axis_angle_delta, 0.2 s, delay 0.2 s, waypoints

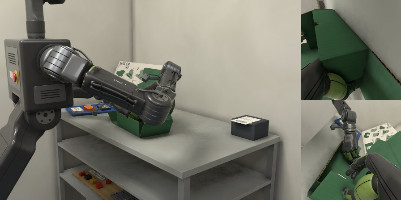R 457 -86 128, 2 18 -98, 7 98 18, 26, tips 15 26 124, 24 67 125, 6 67 125, -10 40 66, -21 39 60. L 513 121 26, 81 1 -58, 4 100 9, 0, tips 13 -39 123, 20 -51 124, 5 -50 123, -10 -42 56, -22 -42 51. Base. Camera -295 -1203 442, 55 81 -20, 83 -56 0

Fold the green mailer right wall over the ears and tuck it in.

right position: 0.0 -3.2 2.9; rotation: 0.99 -0.16 -0.02 2.4; gripper: 2.4; thumb: 0.0 0.3 -0.1; middle: 0.0 0.0 0.0; ring: 0.0 0.0 -0.1; little: 0.0 0.0 0.0
left position: 0.1 0.2 -1.2; rotation: 0.53 0.78 0.33 0.5; thumb: 0.6 -3.0 -1.5; index: -0.1 1.2 -0.6; middle: 0.0 1.4 -0.7; ring: 0.0 0.0 0.0; little: 0.0 0.0 0.0
base: 0.0 0.0 0.0
